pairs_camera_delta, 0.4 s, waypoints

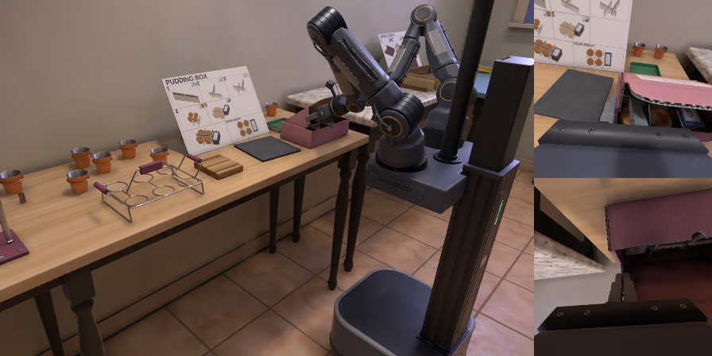R 323 -301 1735, -63 15 76, -72 26 -64, 2. L 170 -236 1583, -63 16 76, 70 -32 64, 22. Base. Camera 598, 3 -90 -44

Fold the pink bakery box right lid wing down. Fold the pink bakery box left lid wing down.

R: position x=+0 y=+0 z=+1 rotation rx=+0.0 ry=+0.3 rz=-0.1 grip=-2 | L: position x=+36 y=-20 z=-44 rotation rx=-5.3 ry=+4.7 rz=+3.8 grip=+1 | base forward=+0 left=+0 turn_left=+0.0
